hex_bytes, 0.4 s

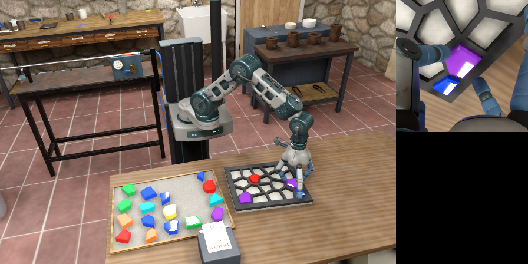R 346 870 950, 0 100 0, 100 0 -3, 52, tips 0 -34 157, 104 0 152, 0 36 158, -104 0 152. Base. Camera 1729, -3 55 83, 100 5 0

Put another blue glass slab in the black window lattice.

8018017CA800800800AB58007F480188380079C8008008007908007A1800800800
